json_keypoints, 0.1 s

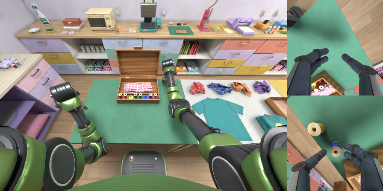R 769 -206 844, 0 0 -100, -91 42 0, 43, tips 0 -31 145, 12 29 147, -12 29 146. L 414 402 962, 0 0 -100, 67 74 0, 33, tips 0 26 145, 12 -25 146, -12 -24 146. Base. Head 0 55. Camera 107 1 1532, 57 0 -82, 0 -100 0
{"right": {"points": [768.7, -206.3, 964.4, 797.5, -219.5, 844.4, 740.1, -193.2, 844.4], "thumb": [0.0, -30.9, 145.4], "index": [11.5, 29.4, 146.6], "middle": [-11.5, 29.4, 146.2]}, "left": {"points": [414.3, 402.3, 1081.9, 432.2, 422.0, 961.9, 396.6, 382.7, 961.9], "thumb": [0.0, 25.6, 145.2], "index": [11.5, -24.7, 146.4], "middle": [-11.5, -24.2, 146.5]}, "base": [0.0, 0.0, 0.000], "head": [-0.002, 0.961]}

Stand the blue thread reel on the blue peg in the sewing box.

{"right": {"points": [768.6, -206.0, 958.7, 797.6, -219.2, 838.8, 740.1, -192.8, 838.7], "thumb": [0.0, -30.4, 145.5], "index": [11.5, 29.5, 146.5], "middle": [-11.5, 29.5, 146.2]}, "left": {"points": [414.4, 402.4, 1081.8, 432.3, 422.3, 961.8, 396.5, 382.6, 961.8], "thumb": [0.0, 25.7, 145.2], "index": [11.5, -25.0, 146.3], "middle": [-11.5, -24.4, 146.4]}, "base": [0.1, -0.1, 0.000], "head": [-0.002, 0.960]}
